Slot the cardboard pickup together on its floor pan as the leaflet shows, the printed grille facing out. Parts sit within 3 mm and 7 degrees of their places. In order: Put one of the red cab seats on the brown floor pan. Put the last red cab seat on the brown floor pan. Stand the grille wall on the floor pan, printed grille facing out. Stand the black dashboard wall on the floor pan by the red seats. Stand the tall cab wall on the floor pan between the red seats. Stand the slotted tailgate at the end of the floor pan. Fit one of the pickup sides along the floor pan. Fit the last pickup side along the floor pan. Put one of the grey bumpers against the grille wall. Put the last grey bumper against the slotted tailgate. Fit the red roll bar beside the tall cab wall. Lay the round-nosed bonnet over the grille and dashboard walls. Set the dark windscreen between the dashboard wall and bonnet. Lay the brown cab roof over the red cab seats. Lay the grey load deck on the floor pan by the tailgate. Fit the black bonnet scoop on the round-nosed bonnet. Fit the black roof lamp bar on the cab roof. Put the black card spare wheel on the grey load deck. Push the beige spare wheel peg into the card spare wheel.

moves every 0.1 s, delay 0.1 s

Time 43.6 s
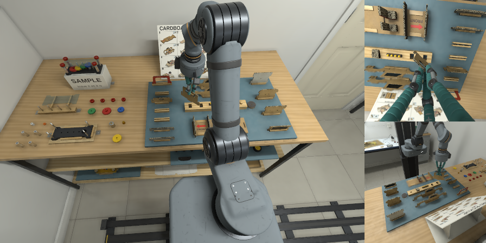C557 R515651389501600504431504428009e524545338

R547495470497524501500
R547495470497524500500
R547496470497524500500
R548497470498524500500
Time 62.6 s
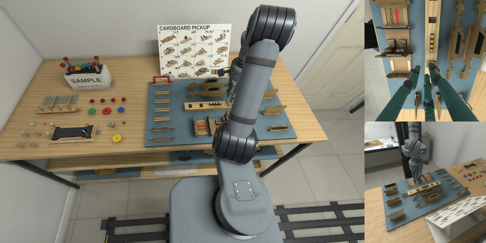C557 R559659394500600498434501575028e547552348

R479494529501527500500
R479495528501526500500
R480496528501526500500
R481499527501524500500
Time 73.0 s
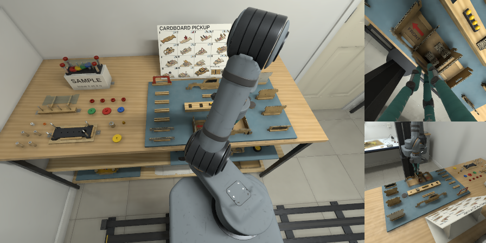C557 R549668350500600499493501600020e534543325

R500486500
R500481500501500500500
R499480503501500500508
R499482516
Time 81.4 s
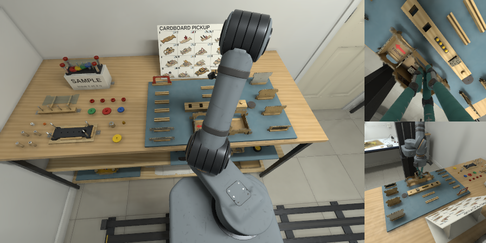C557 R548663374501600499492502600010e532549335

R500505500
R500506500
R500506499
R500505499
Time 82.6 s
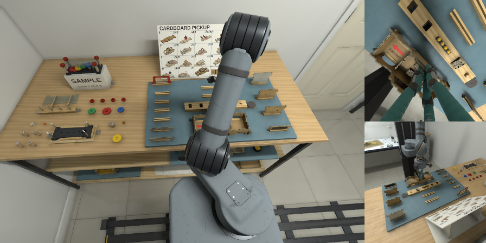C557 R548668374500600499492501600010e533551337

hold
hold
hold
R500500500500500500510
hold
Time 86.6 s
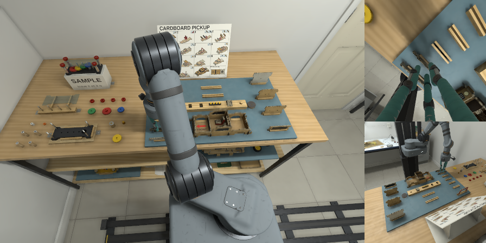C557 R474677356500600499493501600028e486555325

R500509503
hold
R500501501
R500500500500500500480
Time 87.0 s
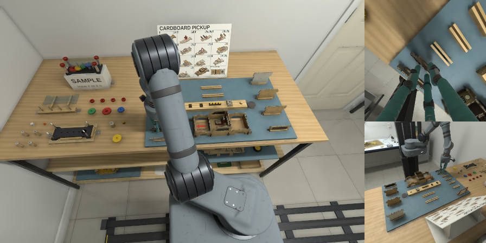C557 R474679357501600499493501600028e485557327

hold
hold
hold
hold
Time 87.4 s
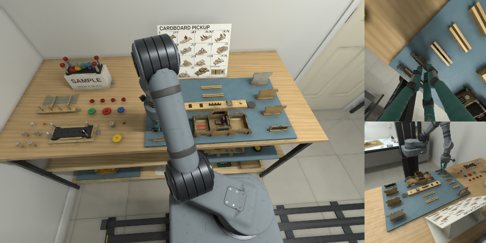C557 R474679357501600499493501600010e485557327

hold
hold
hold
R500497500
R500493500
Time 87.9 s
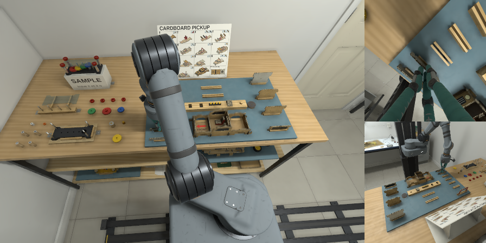C557 R474679357501600499493501600010e485556327

R500489500
R501486500500499500500
R504485500498493499500
R508486500497487497500
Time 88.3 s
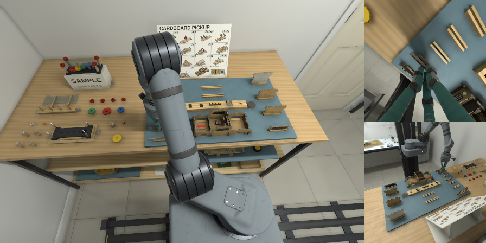C557 R475674357501600499491502600010e487553324

R512490501496482495500
R514493500494479494500
R515495501494477493500
R516497501494477493500
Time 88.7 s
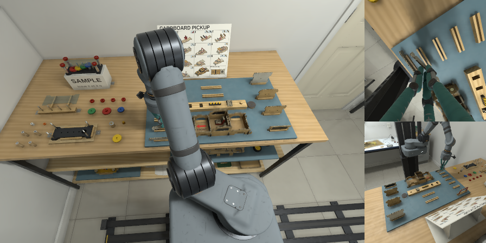C557 R480670357510599493464510593010e487552326

R516498500494477493500
R517498501494477493500
R516499501494476493500
R516500501494476493500
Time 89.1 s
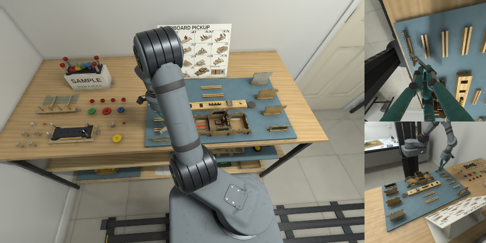C557 R487668358523597490435523573010e486554329

R516500501494477493500
R517500501494477494500
R517501501494477494500
R517502501495477493500
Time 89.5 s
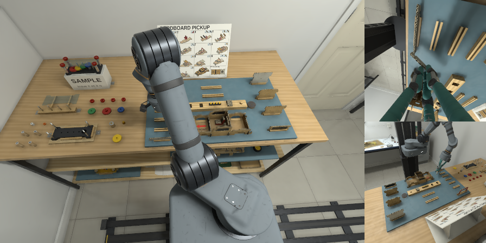C557 R495668358536593492417536543010e485555330

R517502501495477493500
R517503501494477493500
R516504502495479494500
R515506502496483495500
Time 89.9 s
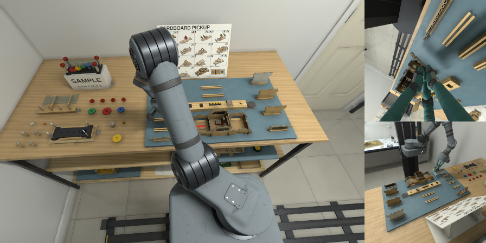C557 R502670359547588499412547508010e483556331

R512507501497489497500
R509508501499494498500
R505506500
hold
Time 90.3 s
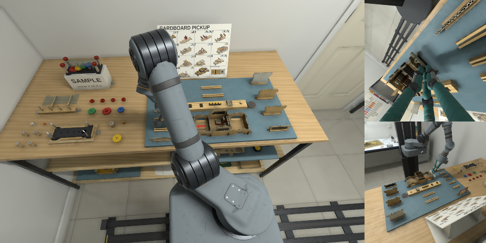C557 R507673359550586503414550493010e483557332

R500500500
hold
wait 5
R501500501
R502500502
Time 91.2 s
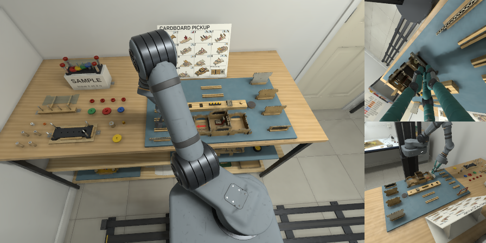C557 R507673360550586503414550494010e483557332

R503501502500500499500
R503503501
R503504500
R503504500
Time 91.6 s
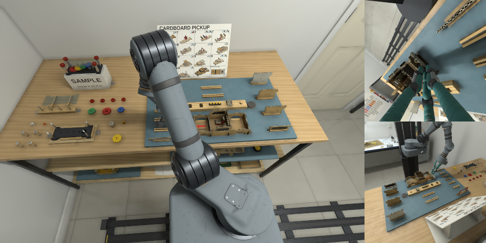C557 R508674360551586503414551494010e483558333

R503504500
R503504500
R502504500
R502504500
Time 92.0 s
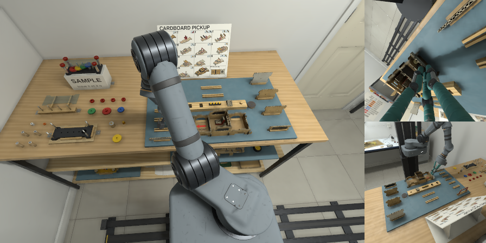C557 R510676360551586503414551494010e483559335

R502504500
R502504500
hold
R500501500
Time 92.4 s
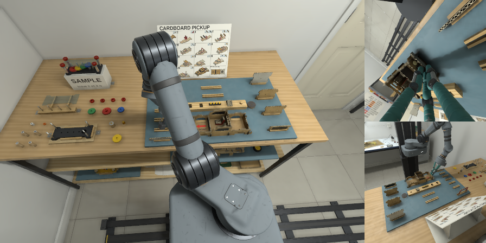C557 R510677360551586503414551493009e483560336

hold
hold
R500500500500500500505
hold
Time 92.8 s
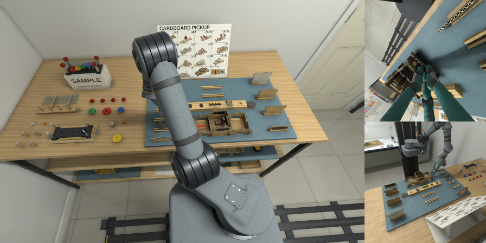C557 R510677360551586503414551494009e483560336

hold
hold
hold
hold
R499498500
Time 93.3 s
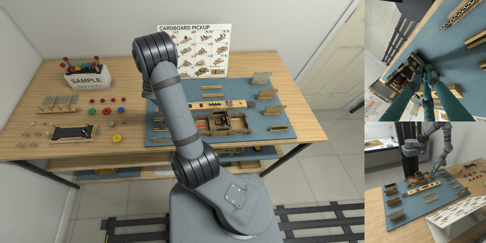C557 R510677360551586503414551494015e483560336

R497495500
R496493500
R496492500
R497488500
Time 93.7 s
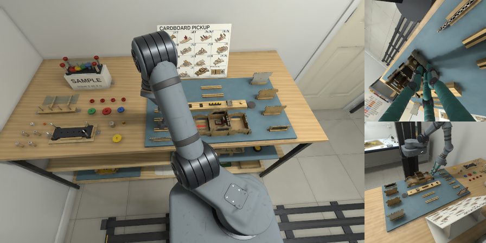C557 R509675360551586503414551494015e483559334

R498485499500501501513
R494486497501508502500
R489489494503515504500
R485494492505520506500
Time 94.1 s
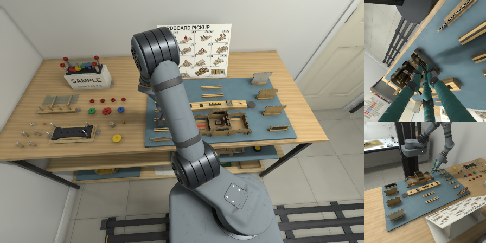C557 R507669359549587501413549501022e485555330

R483497491506522506500
R483498490505523506500
R482499491505523507500e501498492
R483501491506523507500
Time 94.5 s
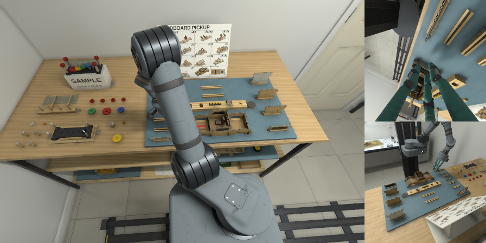C557 R499668355540592493415539535028e486553327

R482501490506523507500
R483501491506523507500
R483501492505523507500
R483502491505523507500
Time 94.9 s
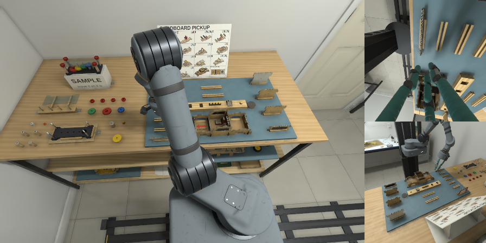C557 R492668351527596490430526566028e487551324

R483502491506523506500
R483503491506523506500
R482503491505522507500
R482504492506522507500
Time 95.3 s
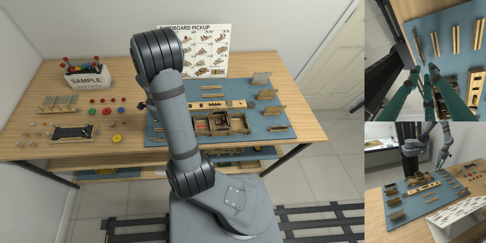C557 R484670347514599492455514588028e487550320

R484505493506522507500
R486506493505520506500
R488507494504517505500
R492509496502511503500
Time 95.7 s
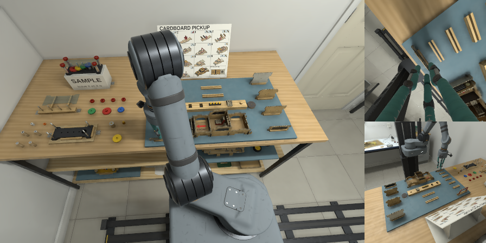C557 R477672344503600497485503599028e487549316

R496510498501505501500
R498507499501502501500
hold
hold
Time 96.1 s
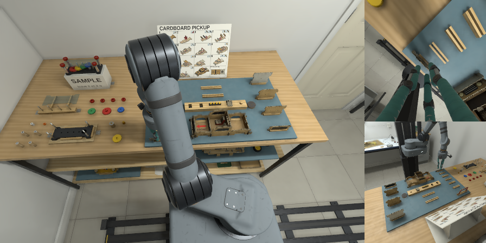C557 R475675343500600499493501600028e486550316

hold
hold
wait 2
R500504500
R500509501
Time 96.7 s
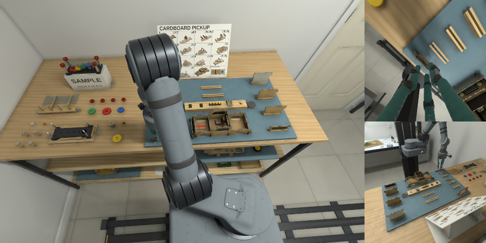C557 R475675343500600499493501600028e486551317

R500510502
R500508502
R500505501
hold
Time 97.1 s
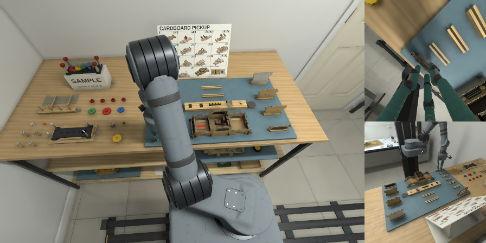C557 R475679343500600499493501600028e485553319

hold
R500499500500500500480
hold
hold
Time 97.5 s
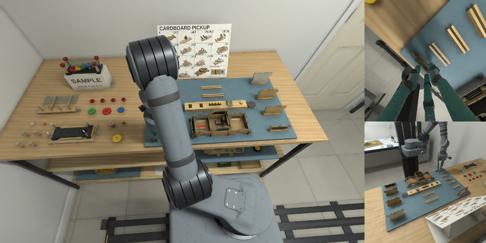C557 R475679343500600499493501600022e485553319

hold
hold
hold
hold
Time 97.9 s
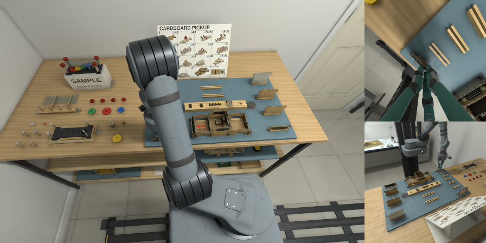C557 R475679343500600499493501600010e485553319

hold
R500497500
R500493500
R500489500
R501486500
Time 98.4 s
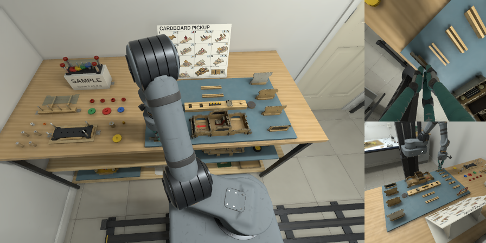C557 R475677343500600499493501600011e485551317

R508478502499503500500
R518472503497506501500
R533471505496511503500
R546474508495515504500
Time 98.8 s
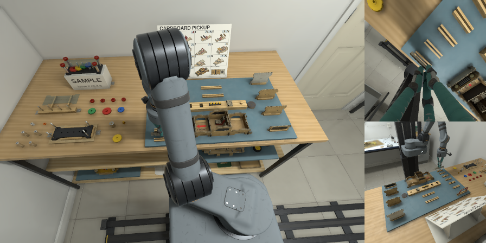C557 R483665345498600497502503600010e494544313

R554478510494518504500
R557482510494519504500
R558486509494520505500
R558489509494520505500
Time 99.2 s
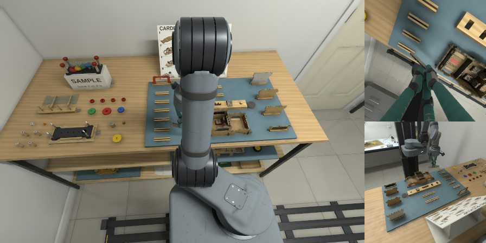C557 R507657349489599490530513595010e512541316

R558491510494520504500
R558493511494520504500
R558495510494520504500
R558496510494520505500
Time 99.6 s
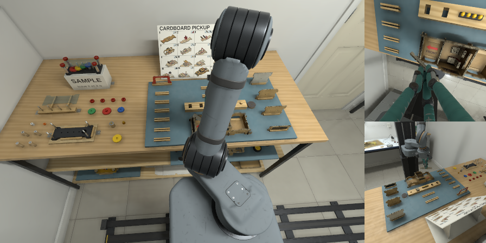C557 R532653353478597487556524580009e530542324

R558498511494521505500
R558500511494521505500
R558502510494521505500
R557504510494522504500
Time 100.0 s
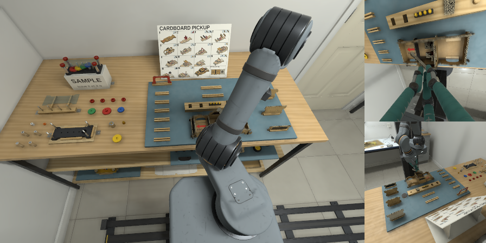C557 R558653358465593487575536555009e554548332

R557507511494522504500
R556511511494522505500
R553519511494523505500
R546526511495522505500
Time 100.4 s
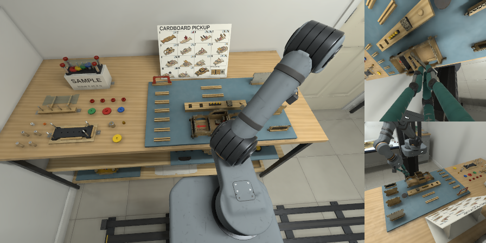C557 R582658363454589491586546523009e579559338

R527532508497516503500
R508533504498510501500
R495526502499505500500
R492517501e495508502
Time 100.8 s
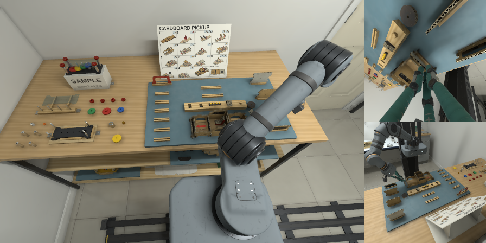C557 R589671365449586495586551505009e590570341

R496508500e494504500
hold
hold
hold
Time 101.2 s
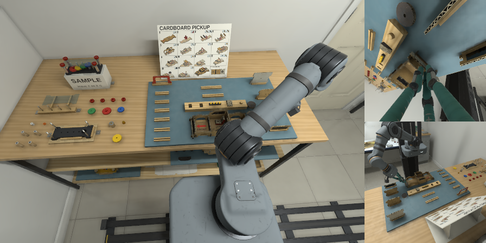C557 R588673365450586495586550505009e588571341

hold
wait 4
R498500500
R497501500
R496503500500500501500
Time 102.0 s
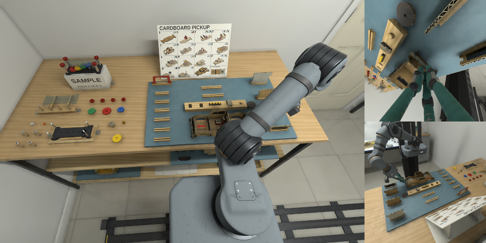C557 R587673365450586495586550506009e588571341

R496504500
R497505500
R498505500
R498504500
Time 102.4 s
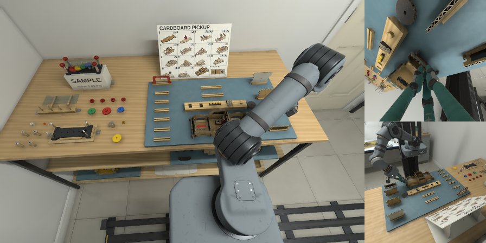C557 R586675365449586495586551506009e588572342

R498504500
R498505500
R498505500
R498503500
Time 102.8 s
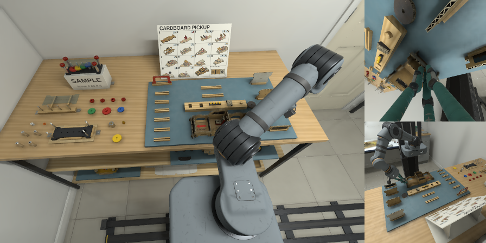C557 R585677365449586495586551505009e588573342

hold
hold
hold
R500500500500500500505
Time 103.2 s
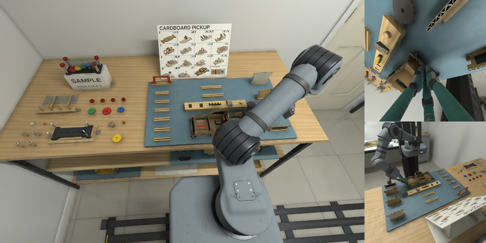C557 R584677365449586495586551505009e588573342

hold
hold
hold
hold
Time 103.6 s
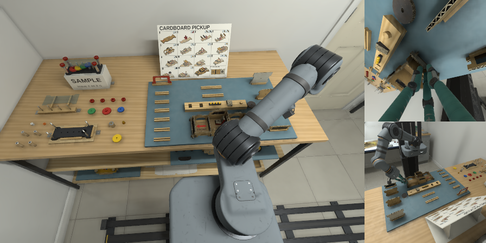C557 R584677365449586495586551505015e588573342

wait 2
R502497500
R504493500
R504488500
R501484501501499500513
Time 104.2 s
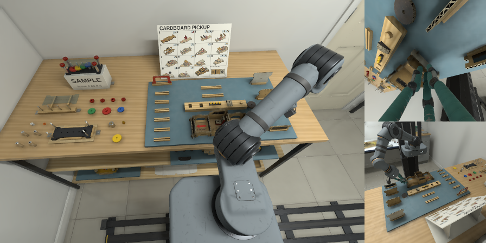C557 R586674365449586495586551505015e588572341

R491479507502496498500
R478474513504492497500
R463476521506487495500
R454481526507484493500
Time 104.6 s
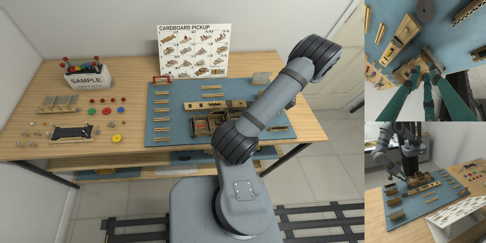C557 R577664371454589495587546519028e576563342

R449485529508482493500
R449488530508481493500
R448491530508481493500
R448493530509482493500
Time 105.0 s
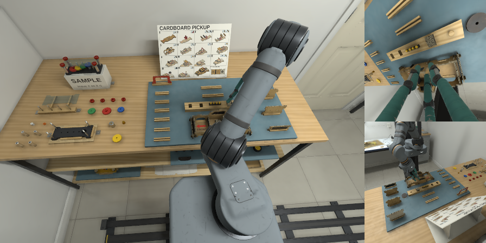C557 R554659383466594495582532548028e553557345

R448494530509482493500
R448495530509481493500
R448496530509481493500
R448497530509482493500
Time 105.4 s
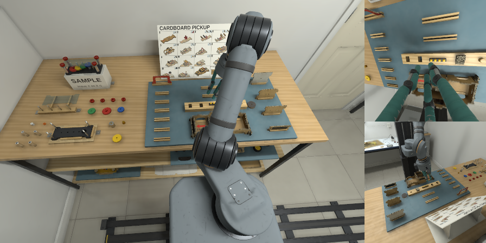C557 R531657397478597499566516573028e534556347

R448498531509482493500
R448499531509481493500
R448500531509481493500
R448501531509482493500
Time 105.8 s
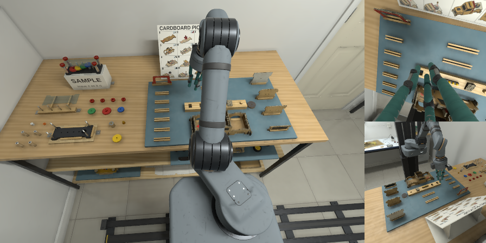C557 R509656410488599507543499590028e518560351

R448502531510482493500
R449503532510482493500
R449505532509482493500
R450507532509482493500
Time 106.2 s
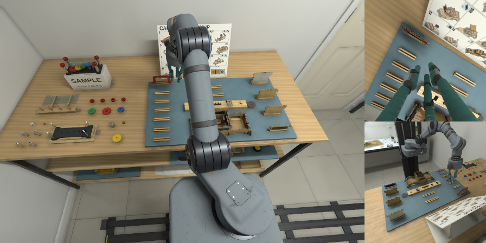C557 R486658424496598517516484597028e502570356

R455509530508484494500
R464511526507487495500
R479513519505491497500
R491513512
